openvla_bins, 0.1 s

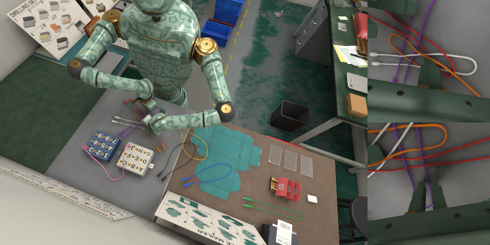R -204 -69 976, -6 45 89, -74 -62 26, 13. L -200 24 937, -45 9 89, 67 69 27, 0. Base. Camera 875, 6 -45 -89

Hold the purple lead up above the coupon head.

128 129 130 128 128 128 29 128 128 128 128 128 128 0 128 128 128
